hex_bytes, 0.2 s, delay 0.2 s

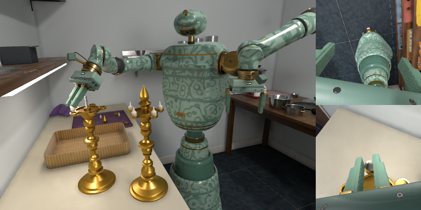R -295 173 635, -37 71 -60, -85 0 52, 16. L 323 239 711, 0 100 1, -99 0 11, 110. Base. Camera 523, -1 28 96, 100 3 0

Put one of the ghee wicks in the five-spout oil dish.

7B7808848800800800E12800800800800800800000800800800
